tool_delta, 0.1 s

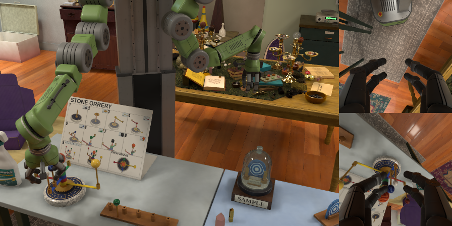R -391 680 884, -14 91 38, -94 -1 -34, 36, tips 18 -26 146, 18 26 147, -18 26 146, -18 -26 147. L 383 652 1514, 0 100 0, -2 0 100, 40, tips 18 28 147, 18 -28 147, -18 -28 147, -18 28 146. Base. Camera 847, 0 46 89, 100 0 0

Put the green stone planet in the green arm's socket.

R492498480499501495500t500500500i500499500m500501500r500500500 L500500500500500500499i500499499m500499499r500500500 B500500500
